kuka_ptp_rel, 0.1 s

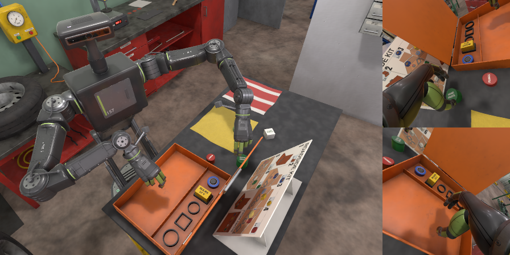R joints 78 36 -81 124 -132 85 -108, 436 -64 113, 0 1 -100, 97 25 0, 58, tips 15 10 124, 24 84 125, 6 83 125, -10 40 66, -21 39 60. L joints 108 60 -118 86 117 -44 -29, 548 297 128, 0 0 -100, -73 69 0, 58, tips 15 -10 124, 23 -83 125, 7 -83 126, -10 -40 66, -22 -39 60. Torso joints 394. Base. Camera 934 -223 932, -55 40 -73, 63 77 -5

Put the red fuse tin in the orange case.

R: GRIP(58.1)
L: PTP_REL {A1 0.03, A2 0.03, A3 -0.01, A4 0.05, A5 -0.03, A6 0.00, A7 0.03}
SET_base({forward 6.3, left 19.6, turn_left 1.93})
